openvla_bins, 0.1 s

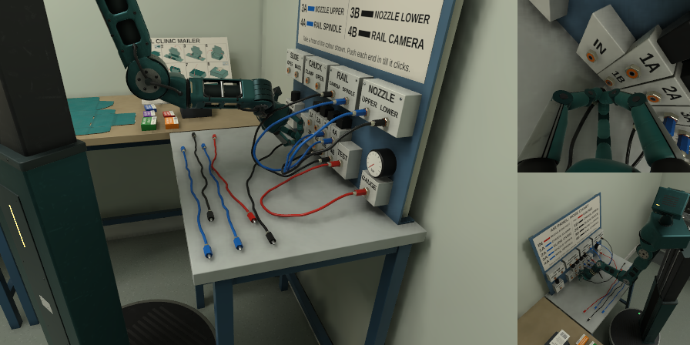R 119 -109 1051, 67 45 59, 53 27 -80, 0, tips 0 -11 149, 0 0 145, -11 6 150. Base. Camera 444, 2 -89 -46

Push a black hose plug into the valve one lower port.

130 128 129 128 128 128 17 128 128 128 128 128 128 128 128 128 128 128 128
